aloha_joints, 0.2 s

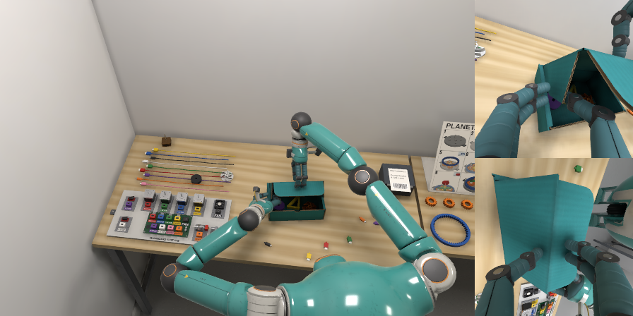R joints 118 13 -96 21 -47 109 35, 530 10 189, -40 9 -91, -92 -1 40, 34, tips 0 -26 145, 12 25 147, -12 25 147. L joints 51 62 -41 127 -143 51 -27, 528 114 109, 70 -48 -53, -37 -88 31, 15, tips 0 18 145, 12 -14 146, -12 -16 146. Torso joints 460. Base. Camera -353 339 1406, 65 -8 -76, -16 -99 -3
[0.890, 1.085, -0.708, 2.209, -2.497, 0.899, -0.467, 0.12, 0.000, 0.018, 0.145, 0.012, -0.014, 0.146, -0.012, -0.016, 0.146, 2.051, 0.226, -1.670, 0.361, -0.820, 1.908, 0.609, 0.27, 0.000, -0.026, 0.145, 0.012, 0.025, 0.147, -0.012, 0.025, 0.147, 0.460, 0.000, 0.000, 0.000]

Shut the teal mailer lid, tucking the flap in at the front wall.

[0.868, 1.116, -0.692, 2.251, -2.465, 0.899, -0.453, 0.21, 0.000, 0.025, 0.145, 0.012, -0.023, 0.147, -0.012, -0.023, 0.146, 2.050, 0.225, -1.671, 0.360, -0.821, 1.908, 0.608, 0.27, 0.000, -0.026, 0.146, 0.012, 0.025, 0.147, -0.012, 0.025, 0.147, 0.460, 0.000, 0.000, 0.000]
